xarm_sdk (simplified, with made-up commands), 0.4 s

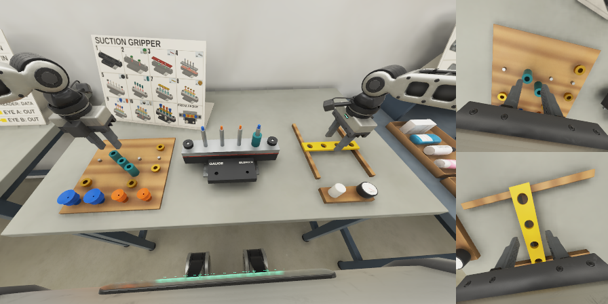R 447 -387 38, 0 0 -100, 100 0 0, 54. L 430 336 82, 0 0 -100, -2 -100 0, 37. Base. Head -3 52. Camera 115 -4 427, 61 -3 -79, -5 -100 0
right.set_servo_cartesian([447.2, -387.1, 38.0, 179.8, -0.2, 89.9])
right.set_gripper_position(415)
left.set_servo_cartesian([430.4, 335.9, 81.6, 180.0, -0.1, -1.0])
left.set_gripper_position(288)
base.move(0.0, 0.0, 0.0)
head.move(-3.0, 52.1)

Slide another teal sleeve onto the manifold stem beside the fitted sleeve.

right.set_servo_cartesian([447.2, -387.3, 38.0, 179.8, -0.2, 89.9])
left.set_servo_cartesian([430.2, 347.2, 63.9, 179.8, -0.1, -0.3])
base.move(-0.1, 0.0, 0.0)
head.move(-3.0, 52.0)
